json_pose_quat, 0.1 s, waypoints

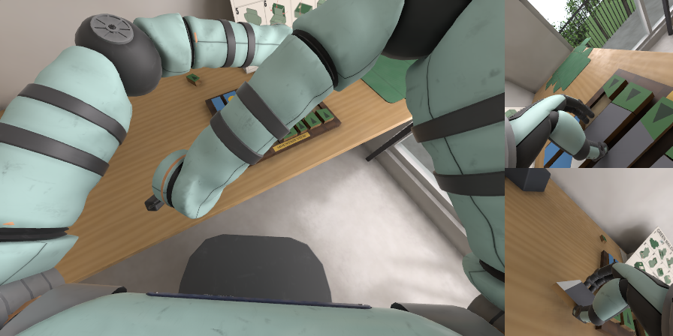R 353 125 853, 0 0 -100, 97 24 0, 29, tips 13 19 104, 20 60 105, 6 60 105. L 613 -121 839, -1 0 -100, -48 87 1, 43, tips 13 -11 104, 20 -67 105, 5 -67 105. Base. Camera 193 4 1239, 41 3 -91, 5 -100 -1
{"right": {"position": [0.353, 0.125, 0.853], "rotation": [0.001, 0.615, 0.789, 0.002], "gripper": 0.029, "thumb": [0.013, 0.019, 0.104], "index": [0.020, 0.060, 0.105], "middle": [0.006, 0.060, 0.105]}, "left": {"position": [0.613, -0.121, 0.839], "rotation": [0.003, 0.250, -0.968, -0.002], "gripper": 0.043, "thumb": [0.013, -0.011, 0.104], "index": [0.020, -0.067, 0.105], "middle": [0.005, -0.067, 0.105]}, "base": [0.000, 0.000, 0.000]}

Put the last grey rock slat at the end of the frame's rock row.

{"right": {"position": [0.353, 0.125, 0.856], "rotation": [-0.001, 0.616, 0.787, 0.002], "gripper": 0.014, "thumb": [0.014, 0.033, 0.101], "index": [0.019, 0.053, 0.104], "middle": [0.005, 0.053, 0.103]}, "left": {"position": [0.613, -0.121, 0.850], "rotation": [0.002, 0.250, -0.968, -0.005], "gripper": 0.045, "thumb": [0.013, -0.008, 0.104], "index": [0.020, -0.066, 0.105], "middle": [0.005, -0.066, 0.105]}}
